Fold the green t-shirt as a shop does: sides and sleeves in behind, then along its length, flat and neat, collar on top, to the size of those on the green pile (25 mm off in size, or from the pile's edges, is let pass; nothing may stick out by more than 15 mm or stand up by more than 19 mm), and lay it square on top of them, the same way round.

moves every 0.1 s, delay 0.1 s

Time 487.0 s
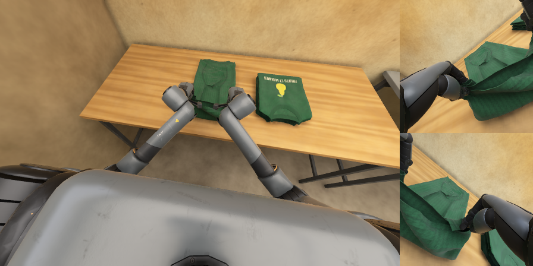C562 R540626362504597526515474595000t510554618i523536619m506568625r487550621e573614250 L489627370504596526485526405000t513452622i525441625m506436623r487445621e430614267 E509562

B526500500
B535500500
B544500500
B551500500
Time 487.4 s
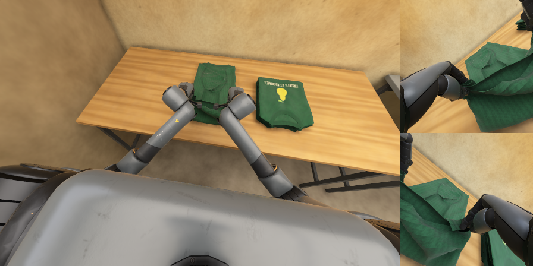C562 R540626362504597526515474595000t510554618i523535619m506567625r487550621e573614248 L489627370504596526485526405000t513452622i525441625m506436623r487445621e429614265 E509562

L500500501 B557500500
B562500500
R500501501 B566500500
B567500500
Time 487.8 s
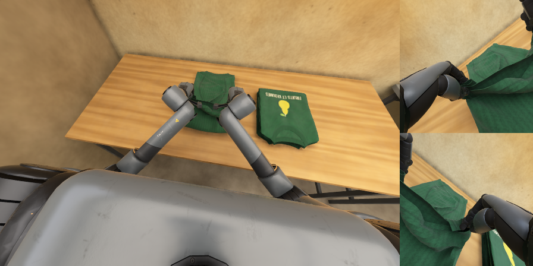C562 R540626362504597526515474595000t510554618i523535618m506567625r487550621e573614247 L489626370504596526485526405000t513452622i525441625m506436623r487445621e429614264 E509562

B567500500
B565500500
B561500500
B557500501
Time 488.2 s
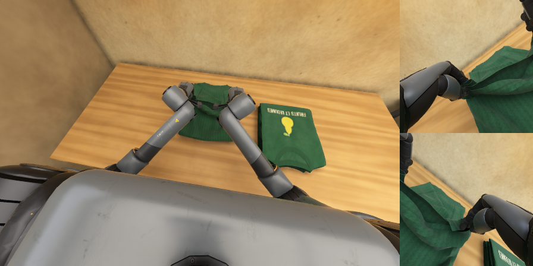C562 R540627362504597525515474595000t510554618i523535618m506567625r487550621e573614246 L489627370504597526485526405000t513452622i525441625m506436623r487445621e429614264 E509562

B551500501
B543500500
B535500500
B525500500
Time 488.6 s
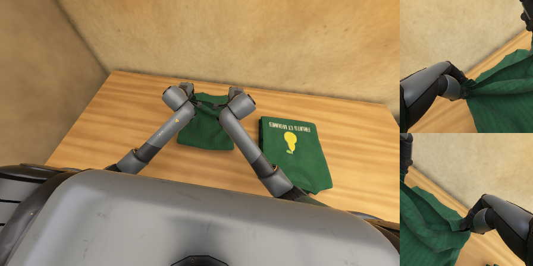C562 R540627362504597525515474595000t510554618i523535618m506567625r487550621e573614247 L489627370504597525485526405000t513452622i525441625m506436623r487445621e429614264 E509562

B515500500
hold
hold
B500500500
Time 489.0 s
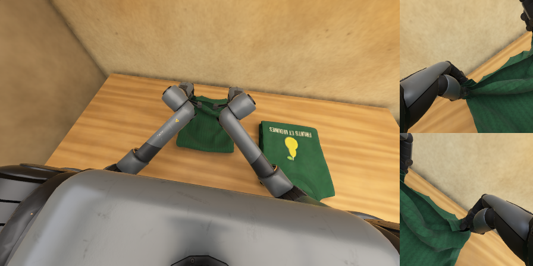C562 R540627362504597525515474595000t510554618i523535618m506567625r487550621e573614250 L489627370504597526485526405000t513452622i525441625m506436623r487445621e430614267 E509562

hold
hold
hold
hold
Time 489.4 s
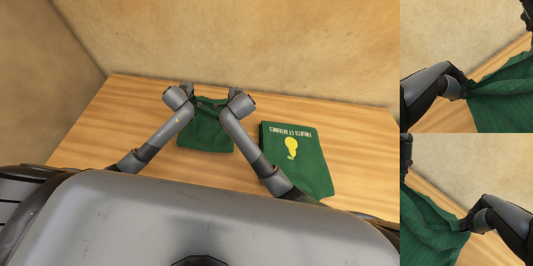C562 R540627362504597525515474595000t510554618i523535618m506567625r487550621e573614250 L489627370504597526485526405000t513452622i525441625m506436623r487445621e430614267 E509562

hold
hold
hold
hold
